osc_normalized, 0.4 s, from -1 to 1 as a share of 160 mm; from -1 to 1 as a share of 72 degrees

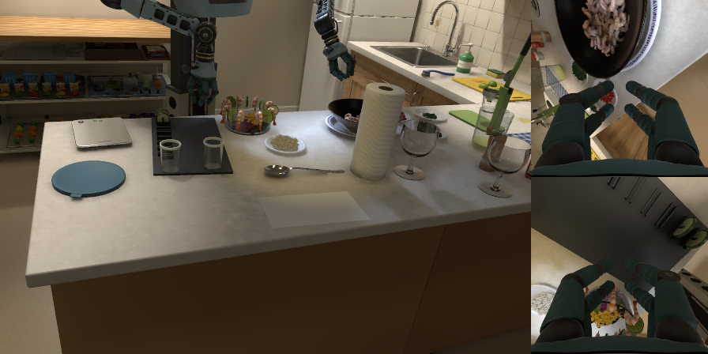R 373 -325 1039, 1 -6 -100, -100 -5 0, 13, tips 18 -14 131, 19 15 131, -19 15 131, -19 -15 131. L 511 308 1075, 57 12 -81, -80 -13 -58, 15, tips 19 16 131, 19 -15 131, -19 -16 131, -19 15 131. Base. Camera 1552 -1268 1570, -59 65 -47, 71 70 9

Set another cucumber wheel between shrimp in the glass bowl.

[-0.501, -0.325, -0.198, 0.033, -0.006, -0.315, 0.76, 0.000, 0.000, 0.000, 0.000, 0.000, 0.000, 0.000, 0.000, 0.000, 0.000, 0.000, 0.000, -0.001, -0.002, 0.001, 0.000, 0.000, 0.000, 0.74, 0.000, 0.000, 0.000, 0.000, 0.000, 0.000, 0.000, 0.000, 0.000, 0.000, 0.000, 0.000, 0.000, 0.000, 0.000]
